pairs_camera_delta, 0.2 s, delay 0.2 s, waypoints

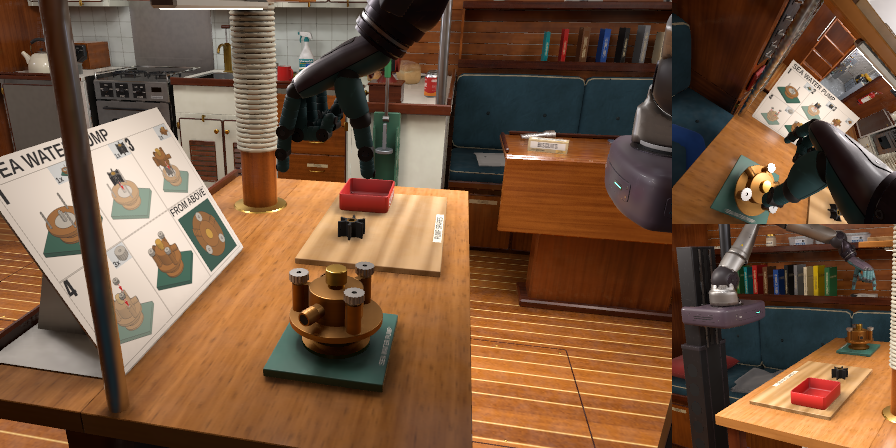R -13 -67 613, 0 93 36, -97 -9 24, 56, tips 15 -2 126, 15 95 127, 6 43 74, -10 40 65, -21 39 59. Base. Camera 432, 1 -93 -36

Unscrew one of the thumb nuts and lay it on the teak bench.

position x=+16 y=-1 z=+50 rotation rx=-0.1 ry=+1.0 rz=+0.5 grip=-6 thumb thumb_x=+0 thumb_y=+7 thumb_z=-1 index index_x=+0 index_y=-5 index_z=+0 middle middle_x=+0 middle_y=+1 middle_z=-1 ring ring_x=+0 ring_y=+0 ring_z=+0 little little_x=+0 little_y=+0 little_z=+0 | base forward=+0 left=+0 turn_left=+0.0
